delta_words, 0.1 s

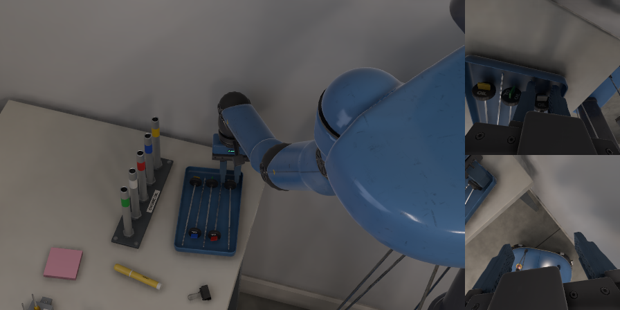R 291 1462 1179, -25 94 24, 69 0 72, 94. L 67 1576 1205, 0 99 -17, 100 0 -2, 24. Camera 1604, 4 78 63, 100 -5 0

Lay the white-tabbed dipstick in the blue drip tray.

R right 0 L up 21 tipaway 1 tipleft 1
